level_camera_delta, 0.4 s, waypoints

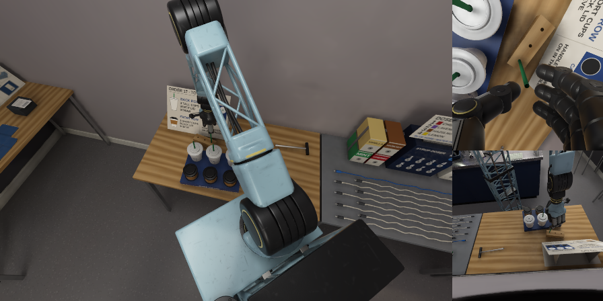R -94 958 774, -2 99 15, -16 -15 98, 19, tips 0 -22 176, 30 20 178, 0 20 178, -30 20 178. Base. Camera 1176, 0 84 54, 100 0 0

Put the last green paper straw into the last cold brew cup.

R499530501500500500488t500507500i500495500m500495500r500495500 B500500500
